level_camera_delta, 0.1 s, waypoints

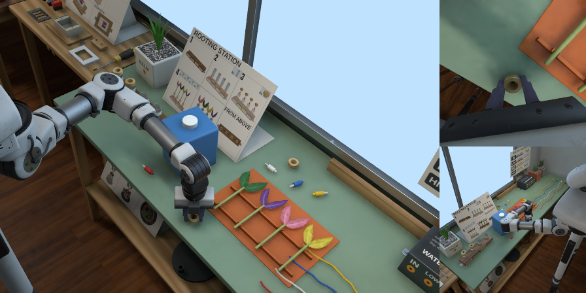R -10 1137 784, 0 100 1, 100 0 3, 34. Base. Camera 1156, 4 72 69, 100 -6 0

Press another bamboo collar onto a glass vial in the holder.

R500500500500500500466 B500500500
